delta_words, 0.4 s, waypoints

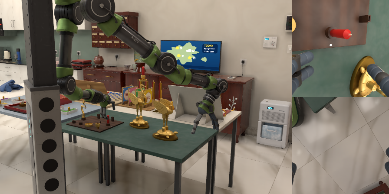R 306 473 1424, 0 100 0, 88 0 47, 126, tips 0 -75 146, 12 74 147, -12 74 147. L -250 537 1965, 20 85 48, 52 -51 68, 78, tips 0 48 145, 12 -47 147, -12 -47 147. Base. Camera 1377, 0 21 98, 100 -1 0

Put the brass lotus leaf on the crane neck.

R right 0 tipaway 0 L left 145 down 34 away 28 tipnear 28 ccw 2 tipleft 10 open 1t500500500i500500500m500500500 B500500500
